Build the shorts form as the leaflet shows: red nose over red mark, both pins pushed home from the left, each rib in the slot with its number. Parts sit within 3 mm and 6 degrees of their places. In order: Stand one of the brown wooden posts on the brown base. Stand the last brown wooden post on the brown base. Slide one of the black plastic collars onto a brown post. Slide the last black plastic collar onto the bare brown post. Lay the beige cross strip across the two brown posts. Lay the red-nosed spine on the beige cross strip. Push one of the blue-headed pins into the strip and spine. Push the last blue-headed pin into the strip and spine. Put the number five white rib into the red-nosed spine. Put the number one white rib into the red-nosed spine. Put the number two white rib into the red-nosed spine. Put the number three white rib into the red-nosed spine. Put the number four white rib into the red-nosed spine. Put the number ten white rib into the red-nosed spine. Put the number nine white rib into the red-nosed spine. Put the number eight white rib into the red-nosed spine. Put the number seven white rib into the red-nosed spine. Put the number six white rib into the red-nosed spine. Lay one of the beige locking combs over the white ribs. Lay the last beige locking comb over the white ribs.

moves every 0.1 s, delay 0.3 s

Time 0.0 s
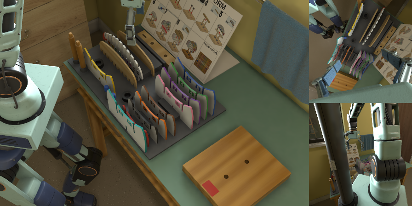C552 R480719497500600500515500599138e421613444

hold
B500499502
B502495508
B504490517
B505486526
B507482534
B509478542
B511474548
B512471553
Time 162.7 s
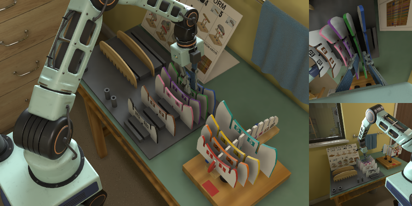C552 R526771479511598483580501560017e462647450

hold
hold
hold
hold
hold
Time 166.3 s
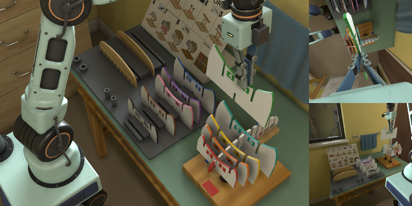C552 R552683409512598484579500561005e458616404

R502536494
R501527499
R500516500
R499507500
R499502500
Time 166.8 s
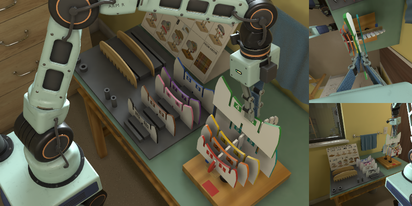C552 R556699398512598484579501561005e462617404

hold
hold
R500504500
R500508500
R500510499
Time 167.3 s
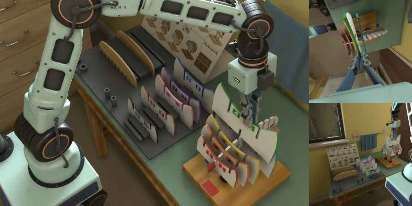C552 R556704398512598484579500561005e462617404

R500510499
R500510500
R500511500500500499500
R500516500
R500520500
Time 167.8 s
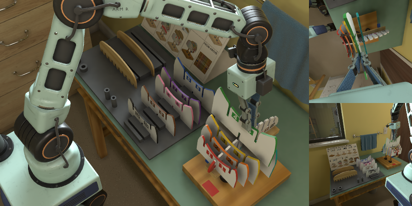C552 R556709398512598484579500561005e463618405

R500522500
R500521500
R500517500e505505507
R500513500
R500513500
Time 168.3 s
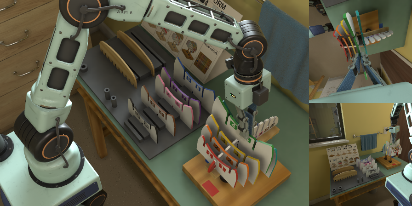C552 R556719398513598484579500561005e465619406

R500514500
R500513500
R500511500
R500507500
R500502500
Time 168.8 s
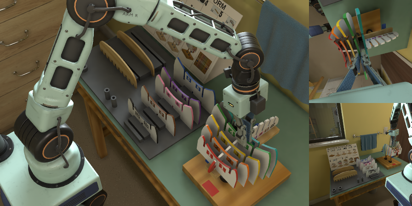C552 R556727398512598484579500561005e468621409

hold
hold
R500500500500500500510
R500500500500500500504
R500499500
R500495500
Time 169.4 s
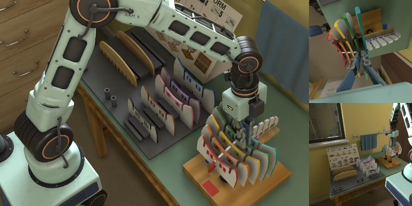C552 R556729398513598484579500561005e469622410

R500489500
R500479501
R499470501
R496461503
R492458507501500501500
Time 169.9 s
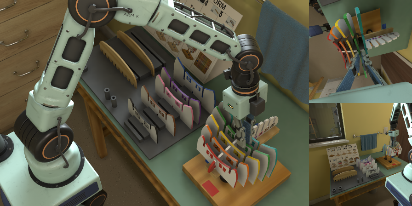C552 R556727398513598484579500561010e468621409

R486465512
R480475517501500501512
R472491522501500502500
R466504527502500503500
R464515530503500503500
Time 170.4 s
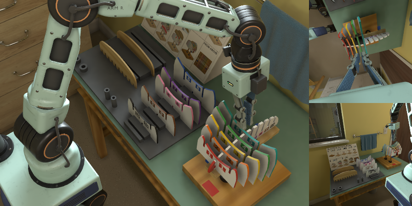C552 R553707401513598485579499561010e459616404

R463521530503500502500
R464524530502500502500
R464525530502500503500
R464525529503500503500
R464525529503501502500
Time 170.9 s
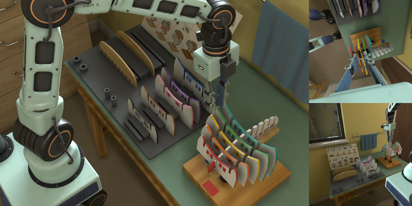C552 R535710415510599488579500561022e448612399

R464525529503500502500
R464525529503500502500
R465525529503500502500
R464525529503500502500
R465524529503500502500
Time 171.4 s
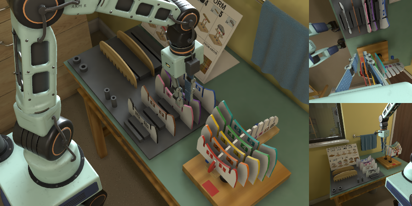C552 R515724430506600492580500561022e444611398

R465525529503500503500
R466527528
R468529527502500502500
R472534523503500502500
R478538517
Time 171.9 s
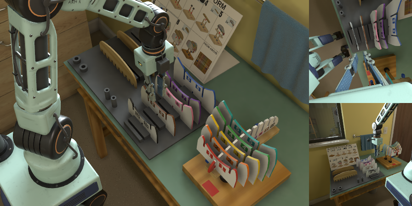C552 R495738446502600496580500561022e442612404

R486537511502500501500
R493532506
R498523502
R499514501
R500507500
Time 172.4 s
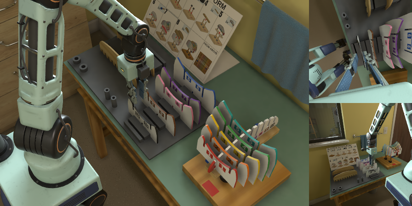C552 R481757457500600499580501561022e444617418

hold
hold
hold
R500505500
R500511500
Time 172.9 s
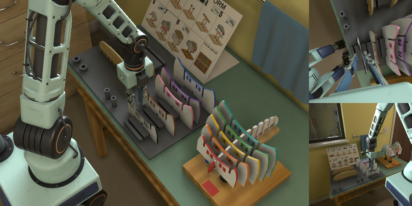C552 R480764457499600500580501560022e447620423

R500519500
R500524500
R500526500
R500524500
R500519500
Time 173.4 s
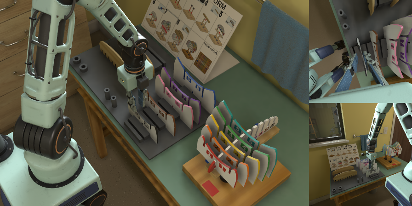C552 R480769457499600500580501560022e449623427

R500513500
R500507500
hold
hold
R500500500500500500478
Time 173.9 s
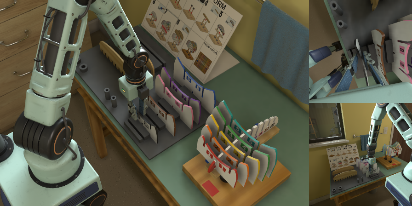C552 R480780457499600500580501560022e456629434

R500500500
hold
hold
hold
hold
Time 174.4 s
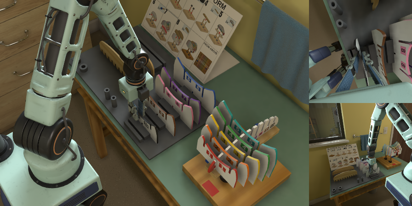C552 R480781457499600500580501560010e456630435

hold
hold
R500495500
R500489500
R500482500
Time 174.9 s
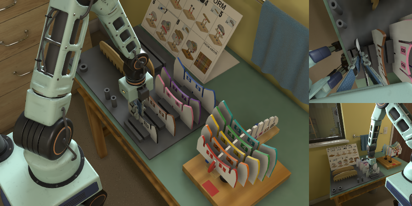C552 R480781457499600500580501560005e456630435

R500476500
R500466500
R500457500500500500500
R500450500
R500447500
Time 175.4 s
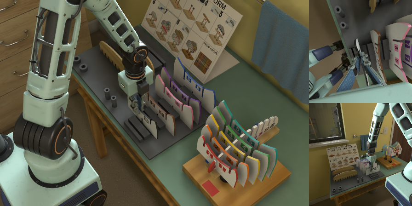C552 R480772457499600500580501560005e452625430

R504445499
R508445498
R515448496
R522450493
R530455491
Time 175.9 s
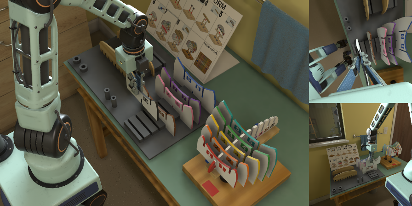C552 R481743457500600501580500561005e441614410

R537459489
R542465487
R546469486
R547473486
R548475485
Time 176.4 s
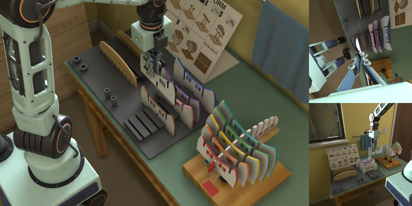C552 R496718452499600500580500561005e439611397

R548476485
R548476485
R548475485
R548475485
R548476485
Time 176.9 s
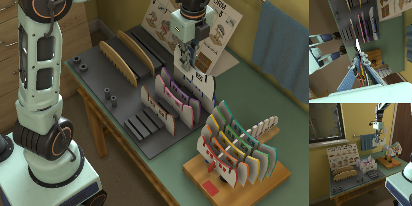C552 R522704445499600500580501561005e446613403

R548476485
R548475485
R548476486
R549480486
R549488486
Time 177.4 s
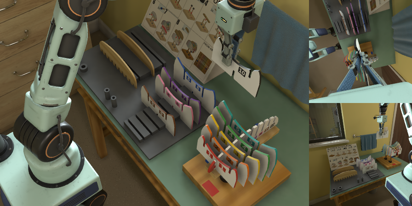C552 R548690437499600500579501561005e463620412

R544502488
R537516490
R527531493
R518544496
R509551498e495500512
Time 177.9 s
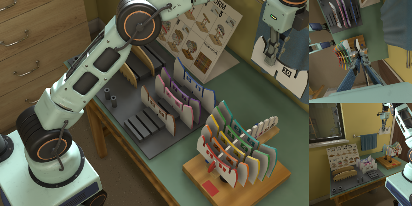C552 R573684430499600500580501561005e489637412

R503553500
R500547501
R499539501
R499526500
R499516500
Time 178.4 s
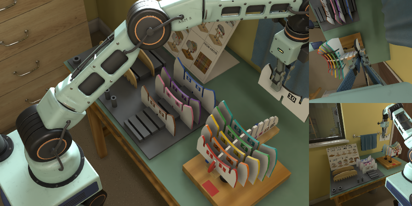C552 R580710429499600501580501561005e494643415

R500507500
hold
hold
hold
R499504500500499500500
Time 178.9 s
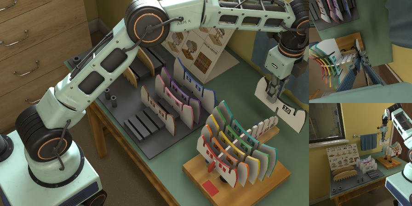C552 R580720429499600501580500560005e493644417

R499508500
R500510500
R500510500
R500510500
R500511500
R500514500
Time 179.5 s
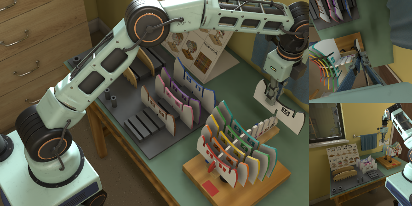C552 R580723429499600501579500561005e493644418

R500517500
R500515500
R500512500
R500512500
R500515500
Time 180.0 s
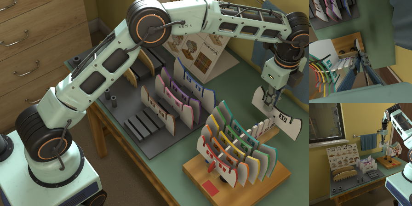C552 R579731429499600501579500561005e494645418

R500514500
R500511500
R500506500
hold
hold
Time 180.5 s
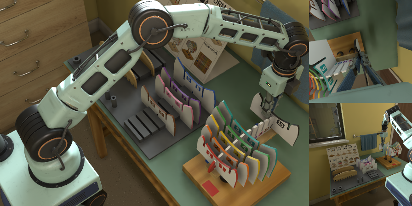C552 R580738429499600501579500561005e495647419

hold
R500500501500500500511
hold
R500500500
hold
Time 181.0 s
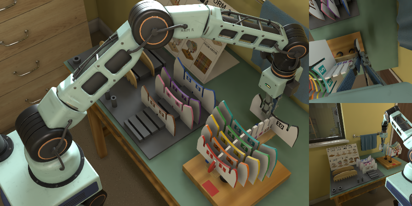C552 R580739429499600501579500561006e495648420

R500499500
R500494500
R500487500
R499477500
R496469501
R489466505
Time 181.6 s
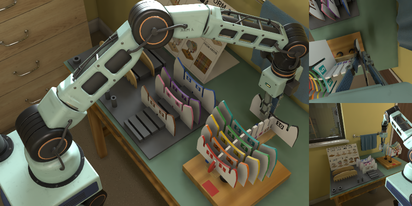C552 R580738429499600501579500561017e495647419

R480468508
R469480512
R462495514500500500505
R456509517
R454517518
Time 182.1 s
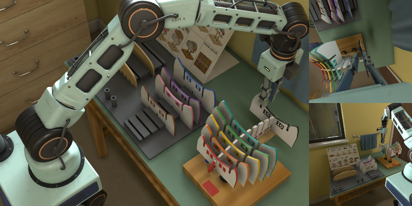C552 R575723431500600501579500561017e489640418

R452521519
R453521518499501501500
R453522518
R453523518500500501500
R453522519
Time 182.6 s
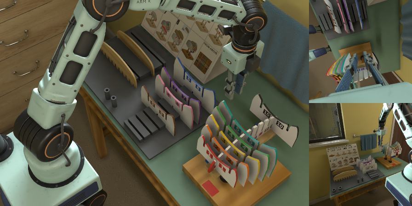C552 R551727439500600501579499561022e470627420

R453522519
R454522519
R453522518
R455524517e482499508
R459526516
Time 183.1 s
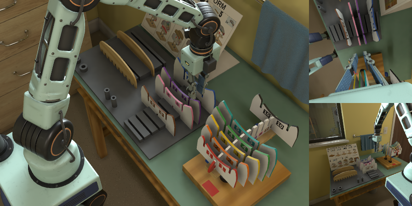C552 R525739449500600500579500561022e457622421

R470529512
R482529507
R492524503
R498516501
R500507500
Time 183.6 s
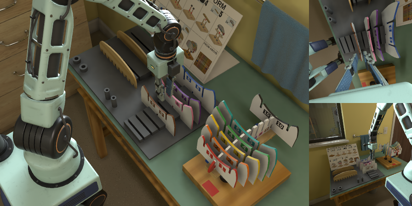C552 R503753457500600500579500561022e449622425

R500502500
hold
hold
R500504500
R500509500500501500500
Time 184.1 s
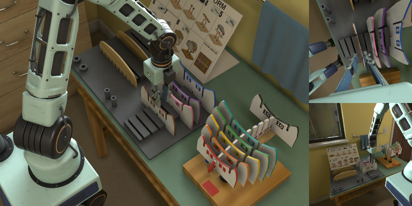C552 R500761458499600500579501561022e451625429

R500516500
R500521500
R499522500
R500521500
R500516500
R500511500
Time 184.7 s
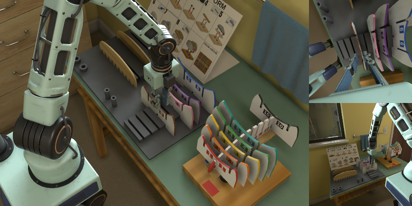C552 R500768458499600500580501560022e454628433

R500505500
hold
R500500500
R500500500500500500478
hold
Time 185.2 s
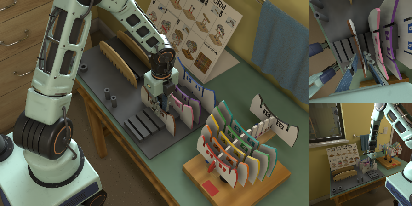C552 R500775458499600500580501560022e458632436

hold
hold
hold
hold
hold
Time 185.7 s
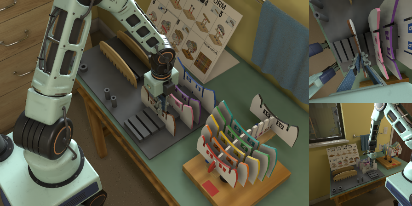C552 R500775458499600500580501560005e458632436

hold
R500495500
R500490500
R500483500
R500477500
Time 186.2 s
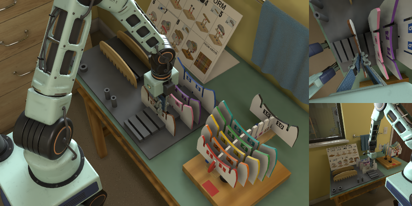C552 R500775458499600500580501560005e458632436

R499467500
R500458500
R500452500
R500448501
R500446501
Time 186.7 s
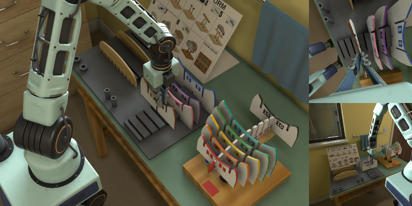C552 R500762458499600500580500560005e452626431

R500447500
R501446500
R502446500
R505447498
R510448495
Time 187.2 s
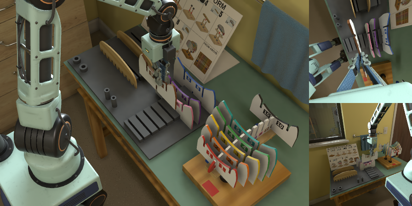C552 R500733458500600500580500560005e443616415

R519453490
R529458485
R537469481
R543479478
R547489475
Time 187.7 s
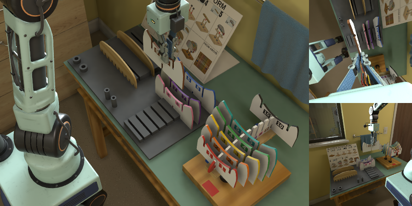C552 R506705454500600500580500560005e440612402

R549495474
R548498474
R548498474500499499500
R548499474
R547499474
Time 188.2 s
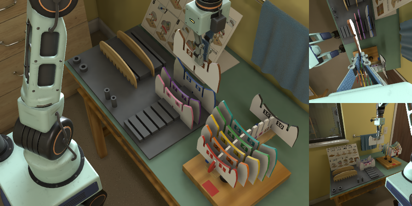C552 R531697442499600500580501560005e449615409

R547499474
R548499474e541524505
R549500474
R547503475
R541511478
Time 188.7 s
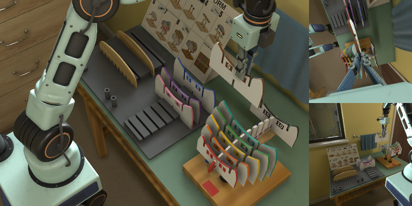C552 R557696428499600500579501561005e469624415

R534521482
R523528488
R513530493
R505523498
R502515500
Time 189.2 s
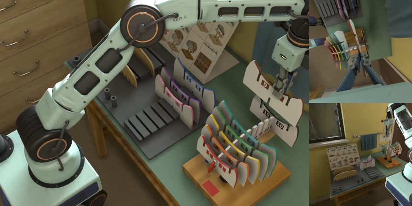C552 R579702417498600500579501561005e492640413

R500507501
hold
hold
hold
R500504499
